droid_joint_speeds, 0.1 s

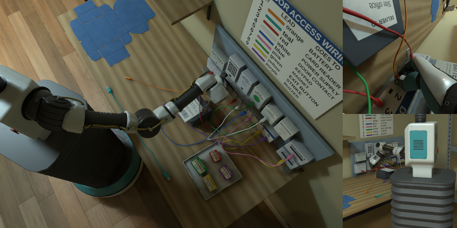R joints 35 47 56 62 -66 -111, 536 -621 66, 47 -48 -74, 41 86 -30, 0, tips 16 39 125, 16 59 126, 7 45 62, -10 43 56, -22 42 51. Torso joints 387. Base. Camera -62 -709 1216, 30 21 -93, 47 -88 -5

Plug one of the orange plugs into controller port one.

[-0.27, 0.09, 0.33, 0.09, 0.04, 0.21, 1.00, 0.000, 0.000, 0.000, 0.000, 0.000, 0.000, 0.000, 0.000, 0.000, 0.000, 0.000, 0.000, 0.000, 0.000, 0.000, 0.000, 0.003, -0.002, 0.00]
